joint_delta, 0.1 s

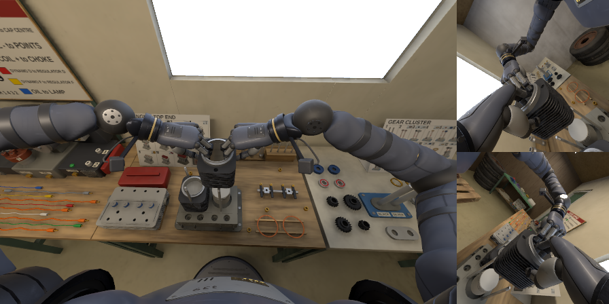R joints 70 45 -64 126 90 -53 -21, 410 -6 390, 19 29 -94, -7 96 28, 11, tips 15 36 123, 24 63 124, 5 60 125, -10 43 56, -22 42 51. L joints 114 63 -116 128 130 -30 -56, 409 90 390, 20 -32 -93, 5 95 -32, 12, tips 14 -34 123, 24 -62 124, 6 -59 125, -10 -43 56, -22 -42 51. Torso joints 813. Base. Head 2 49. Camera 130 3 741, 65 2 -76, 3 -100 0

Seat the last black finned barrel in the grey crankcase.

R492501495503494501494489t502537479i498483494m499478487r500500499l500500500 L469510509505508511470488t504460478i498514495m499521488r500501500l501501501
